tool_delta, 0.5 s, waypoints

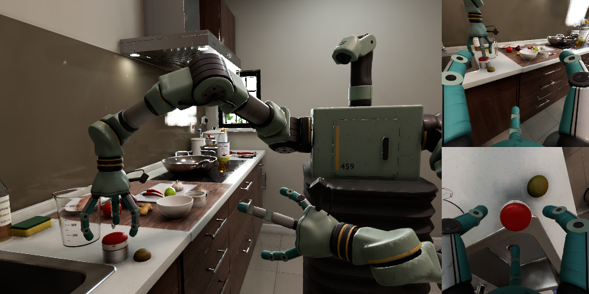R -278 275 679, -2 100 -1, 22 -1 -97, 97, tips 0 -57 147, 49 29 147, -48 28 147. L 91 218 570, -70 0 71, 61 -51 61, 142, tips 0 82 146, 71 -41 146, -71 -41 147. Camera 1216, 0 11 99, 100 2 0

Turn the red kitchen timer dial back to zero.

R532496409491451500545t500476500i522513499m476513499 L500500500500500501499t500501500i500500500m501501499
